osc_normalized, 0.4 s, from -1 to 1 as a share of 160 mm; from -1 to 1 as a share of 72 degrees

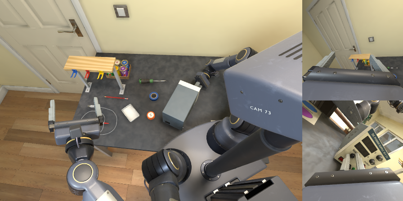R 404 -217 68, -45 88 -12, 46 35 82, 18. L 317 352 585, 99 -13 -7, -15 -90 -41, 110. Base. Camera -20 217 1036, 45 -15 -88, -44 -89 -8

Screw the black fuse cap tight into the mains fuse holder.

[0.000, 0.000, 0.001, 0.273, -0.531, 0.072, 1.00, 0.000, 0.000, 0.000, 0.000, 0.000, 0.000, -1.00, 0.000, 0.000, 0.000]
